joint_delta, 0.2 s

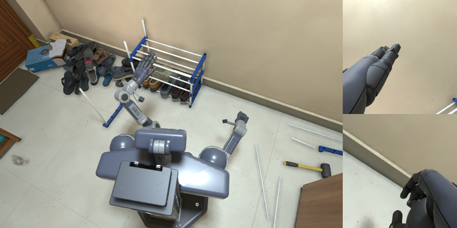R joints 53 14 -26 93 18 -55 -10, 526 -408 276, 26 -3 -96, 92 -29 26, 13, tips 17 27 107, 17 67 108, 6 43 75, -10 40 66, -21 39 59. L joints -11 51 34 114 38 -86 -33, 556 171 682, 74 -40 -54, -47 26 -84, 29, tips 56 -104 74, 27 -143 97, 4 -153 102, -18 -145 97, -40 -123 85. Torso joints 19. Base. Camera -182 -112 1586, 46 12 -88, 16 -98 -5

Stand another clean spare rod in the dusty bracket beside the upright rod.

R518499528466471522523499t500500500i500500500m500500499r500500499l501500499 L500500500500500500500499t500500500i500500500m500500500r500500501 B500500500
